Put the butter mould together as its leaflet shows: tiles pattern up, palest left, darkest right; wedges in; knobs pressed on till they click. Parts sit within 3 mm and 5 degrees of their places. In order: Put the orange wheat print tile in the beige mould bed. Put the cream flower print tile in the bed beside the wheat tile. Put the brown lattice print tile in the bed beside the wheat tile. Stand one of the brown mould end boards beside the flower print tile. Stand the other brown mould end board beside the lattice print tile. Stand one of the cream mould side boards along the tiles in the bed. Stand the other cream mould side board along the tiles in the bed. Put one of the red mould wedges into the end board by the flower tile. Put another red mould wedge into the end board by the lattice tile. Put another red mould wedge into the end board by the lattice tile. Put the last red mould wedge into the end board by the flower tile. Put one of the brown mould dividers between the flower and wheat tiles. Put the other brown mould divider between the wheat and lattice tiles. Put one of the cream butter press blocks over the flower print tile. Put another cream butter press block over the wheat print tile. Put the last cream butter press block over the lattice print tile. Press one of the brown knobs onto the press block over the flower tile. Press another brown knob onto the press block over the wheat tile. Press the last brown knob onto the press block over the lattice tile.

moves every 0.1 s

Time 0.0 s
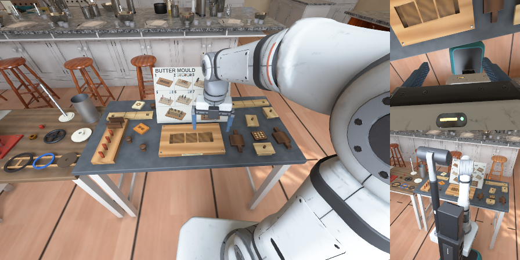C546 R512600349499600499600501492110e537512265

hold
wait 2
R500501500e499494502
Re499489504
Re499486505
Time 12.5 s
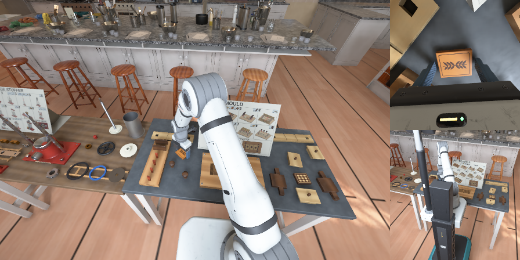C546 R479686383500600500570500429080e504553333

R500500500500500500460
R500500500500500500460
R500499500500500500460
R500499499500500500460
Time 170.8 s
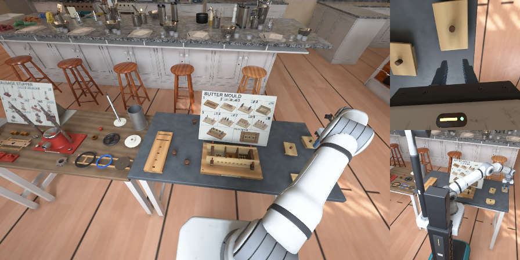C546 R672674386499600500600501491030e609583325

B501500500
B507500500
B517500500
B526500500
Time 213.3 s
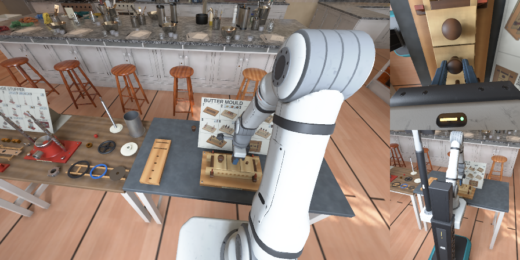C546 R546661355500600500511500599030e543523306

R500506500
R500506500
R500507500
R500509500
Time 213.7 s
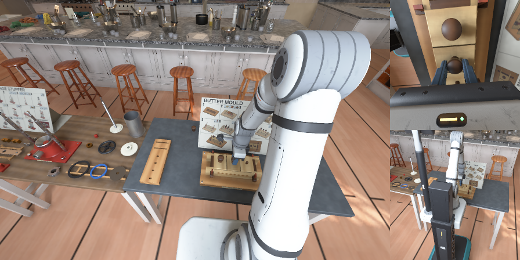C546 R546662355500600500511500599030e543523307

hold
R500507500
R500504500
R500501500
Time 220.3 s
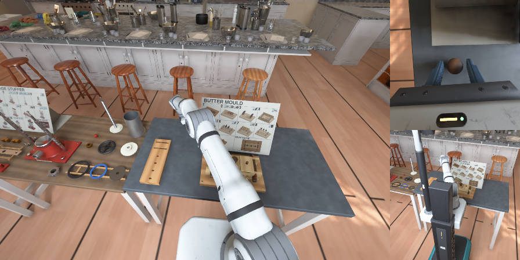C546 R496684430543590496492499400046e503595352

R500500500500500500460
R500499500500500500460
hold
hold
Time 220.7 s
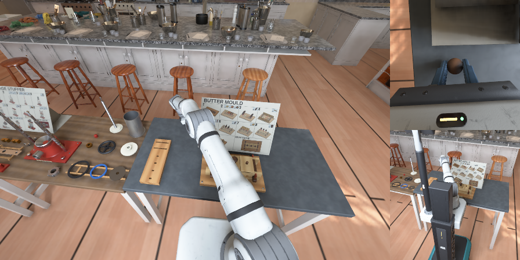C546 R496684430543590496492499400030e503596352

hold
hold
R500490499
R500479498
R499465495
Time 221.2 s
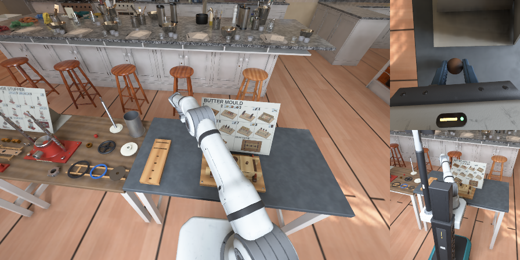C546 R496680430543590496492499400030e503592352

R499457491
R498453483
R496455473
R494463463500501500500
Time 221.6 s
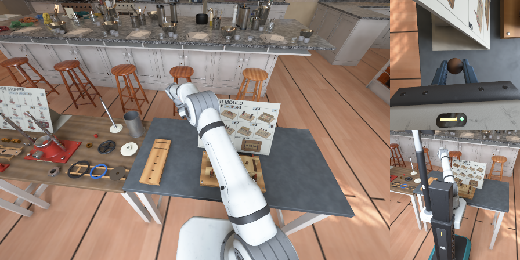C546 R495661423543590496492500400030e504573345

R493471456
R496479453
R500484451
R508488450
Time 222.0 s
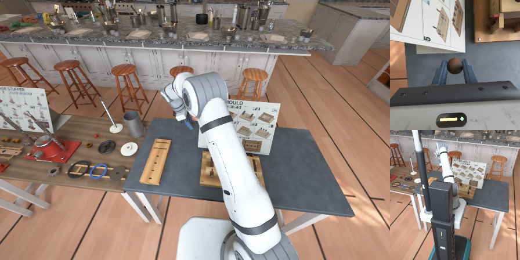C546 R494650401543590496491500400030e504552333

R518490451499501500500
R529493457
R537495463
R542498469
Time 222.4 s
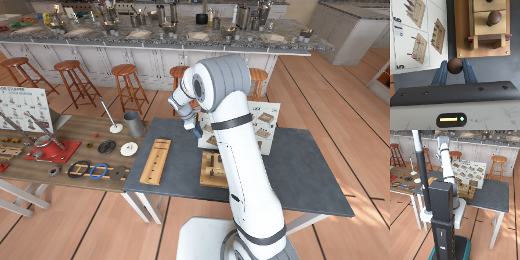C546 R505648385543590496491500400030e511537321

R545499473500501500500
R546500474
R546500474
R547499474500501499500
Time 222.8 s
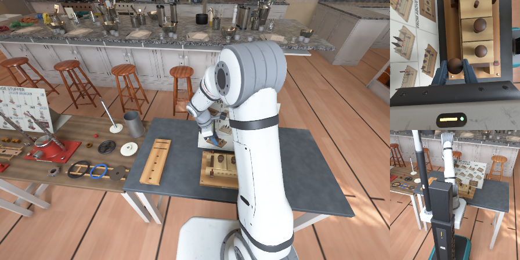C546 R525648374543590496490500400030e521529313

R547499475
R546500475
R546500475
R546502475
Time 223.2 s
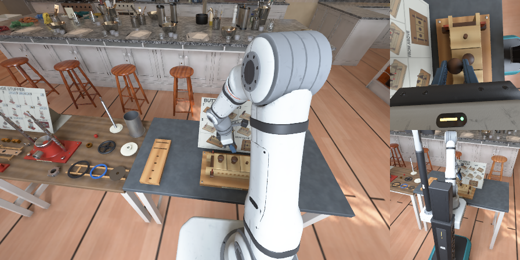C546 R545648363543590495489500401030e531523306

R545505475499501500500
R539510478
R531515483
R518517490
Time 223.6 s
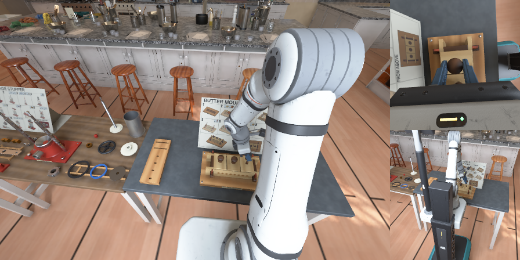C546 R563653353543590494488499401030e538522304

R507515496
R501509500
R500503500
hold
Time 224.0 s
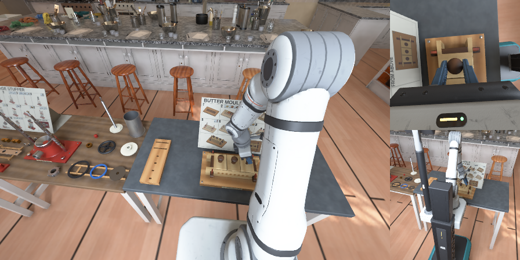C546 R564656353543590494488499401030e539524308

hold
hold
R499504500
R498507500
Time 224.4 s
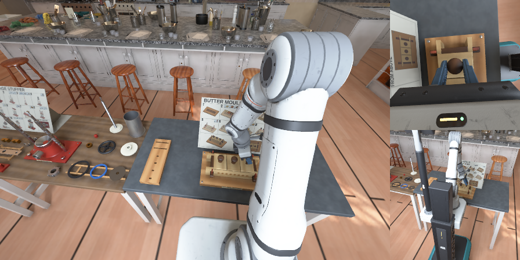C546 R563657353543590494488499401030e539524308

R498509500
R499508500
R500505500
R500502500
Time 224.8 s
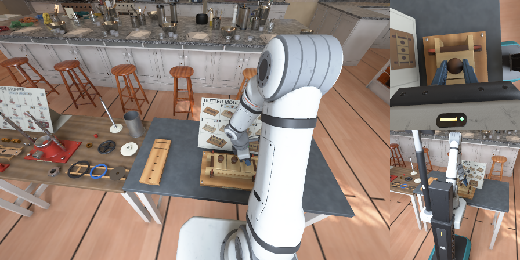C546 R563660353543590494488499401030e539526311

hold
hold
R500502500
R500504500
R501506500
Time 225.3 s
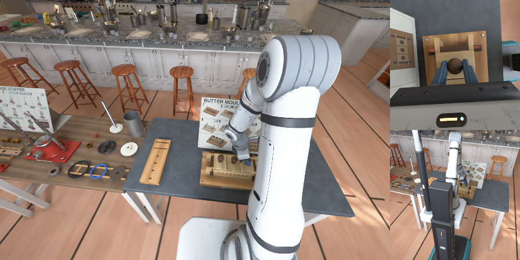C546 R563661353543590494488499401030e539526312

R501506500
R501507500
R502508500
hold
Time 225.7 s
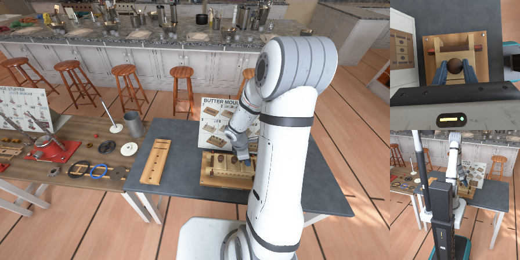C546 R563662353544590495488500401030e539527313

hold
R501504500
R500501500
R500498500
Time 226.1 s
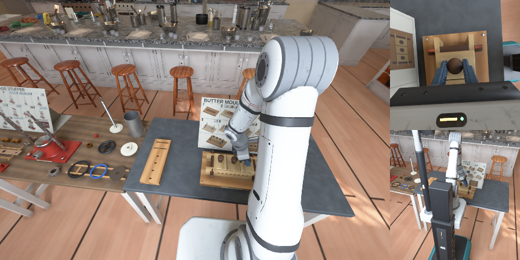C546 R563662353544590494488500401030e539526312

R500495500
R500495500
R500497500
hold
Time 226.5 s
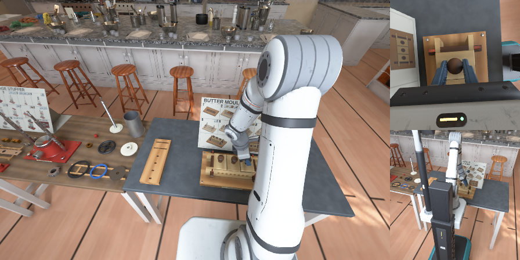C546 R563660353543590494488499401030e539526311

hold
R500501499
R500503500
R500504500
hold
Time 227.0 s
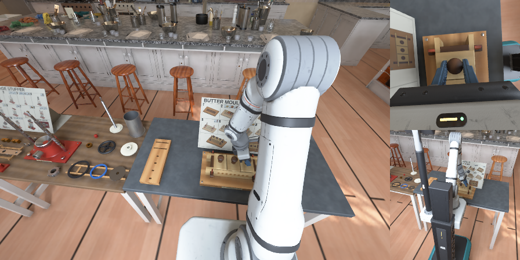C546 R563661353543590494488499401030e539526312

hold
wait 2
R500500500500500500512
hold
hold
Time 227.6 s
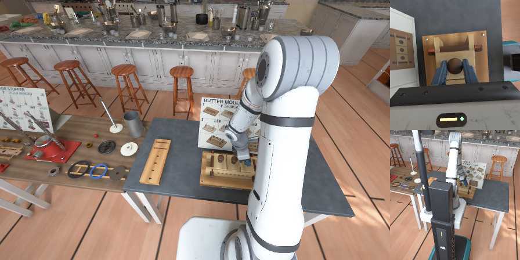C546 R563662353543590494488499401035e539526312

hold
hold
hold
R500491500
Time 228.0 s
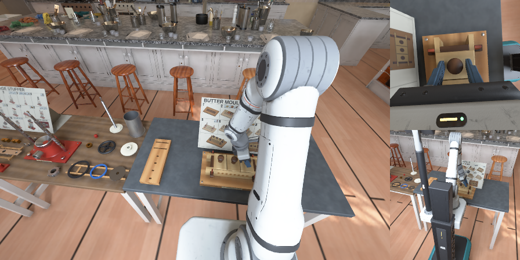C546 R563661353543590494488499401042e539526312

R501481499
R505472499
R513470498
R528472497
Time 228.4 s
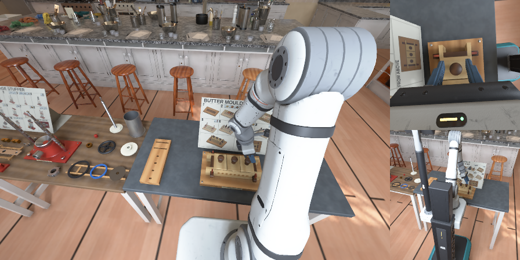C546 R567650353543590495488500401042e540521303

R541475494
R548476494
R548476494
R544478494
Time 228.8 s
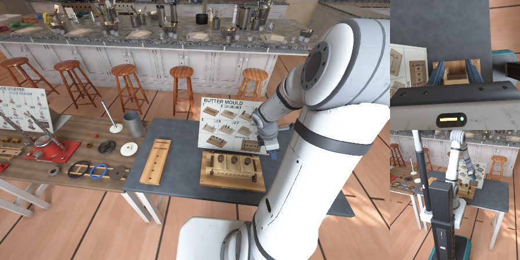C546 R585641350542590495488499401042e546518293

R538481495
R528486497
R518491498
R509495499
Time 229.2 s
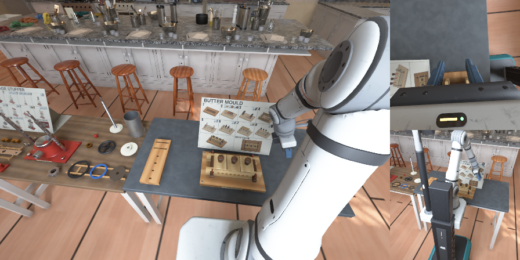C546 R597635349542590495488499401042e549516289

hold
hold
hold
hold
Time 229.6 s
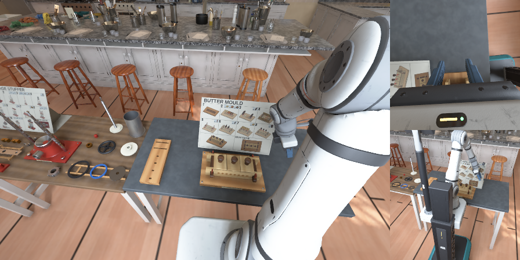C546 R598634349543590495488500401042e550516289

hold
hold
hold
hold
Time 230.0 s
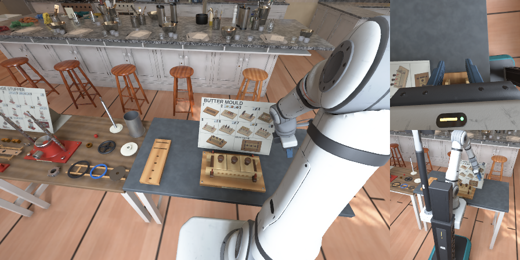C546 R598634349543590495488500401042e550516289

done
